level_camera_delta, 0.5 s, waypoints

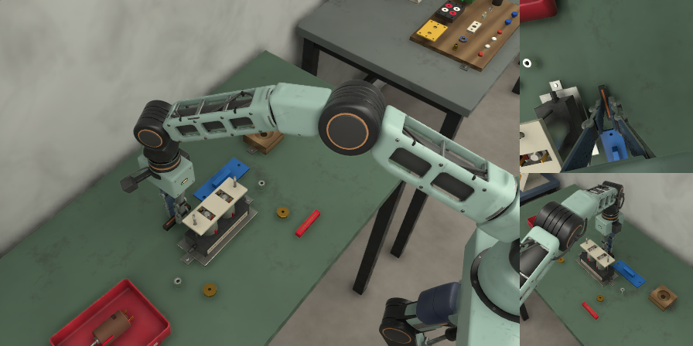R -179 957 638, 0 100 0, -78 0 62, 12. Base. Camera 1841, 0 79 62, 100 -1 0

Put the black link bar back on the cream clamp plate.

R519395495500501500495 B500500500
